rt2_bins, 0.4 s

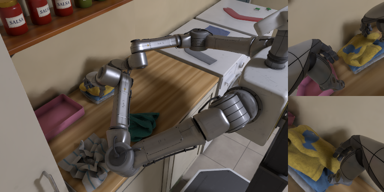R 790 134 76, 34 6 -94, 92 18 34, 50, tips 13 18 134, 25 84 136, 6 84 136, -11 85 132. L 701 315 142, 21 -2 -98, -97 9 -21, 59, tips 12 -13 134, 25 -89 135, 6 -89 135, -11 -90 131. Base. Camera -80 836 915, 50 -55 -67, -75 -67 0

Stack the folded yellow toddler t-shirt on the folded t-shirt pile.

0 130 130 118 128 128 128 134 128 128 128 128 128 128 128 128 128 128 128 128 128 128 128 128 128 128 108 128 128 128 128 128 128 128 128 128 128 128 128 128 128 128
